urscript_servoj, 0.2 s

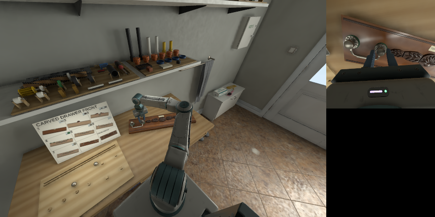R joints 64 86 84 92 -86 84 37, 587 -199 62, 0 0 -100, -18 -98 0, 32. Torso joints 589. Base. Camera -14 94 768, 55 -50 -67, -67 -74 0
servoj([1.1178, 1.5085, 1.4707, 1.5980, -1.5076, 1.4680, 0.6521])
rq_move(181)
set_torso([0.589])
set_base([0.000, 0.000, 0.0000])

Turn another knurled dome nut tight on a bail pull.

servoj([1.1179, 1.5053, 1.4712, 1.5979, -1.5041, 1.4708, 0.1719])
set_torso([0.587])
set_base([0.000, 0.000, 0.0004])
